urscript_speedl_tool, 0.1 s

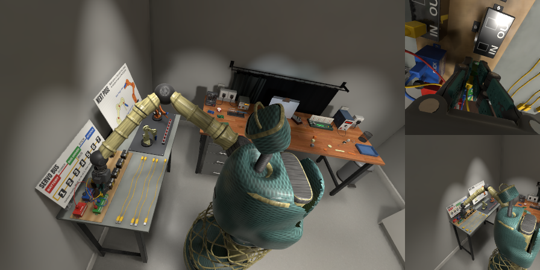R -415 1092 567, -2 97 -26, 100 -1 -9, 13. Base. Camera 1140, 10 70 71, 99 -15 0

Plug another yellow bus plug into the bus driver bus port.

speedl(in_tool([-0.004, 0.001, 0.001, 0.00, 0.00, 0.00]), a=5)
rq_move(202)
set_base([0.000, 0.000, 0.00])
